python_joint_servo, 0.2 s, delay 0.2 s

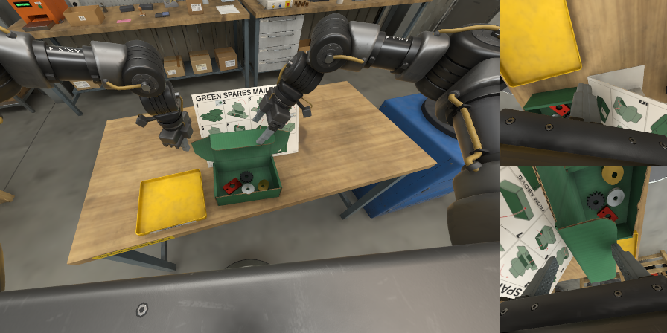R joints 98 29 -92 101 -61 11 74, 547 -73 242, 6 47 -88, -100 -2 -8, 85. L joints 106 23 -114 102 -69 5 62, 549 182 177, 10 1 -99, 96 -28 10, 0. Torso joints 798. Base. Head -5 55. Camera 124 -7 642, 57 -5 -82, -9 -100 0
right.servo_j([1.710, 0.502, -1.613, 1.764, -1.072, 0.196, 1.298])
right.gripper.move(0.085)
left.servo_j([1.858, 0.401, -1.990, 1.773, -1.204, 0.095, 1.074])
left.gripper.move(0.000)
torso.move(0.798)
base.move(0.000, 0.000, 0.000)
head.move(-0.089, 0.961)

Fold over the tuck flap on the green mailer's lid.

right.servo_j([1.646, 0.460, -1.650, 1.642, -1.053, 0.230, 1.189])
right.gripper.move(0.065)
head.move(-0.088, 0.960)
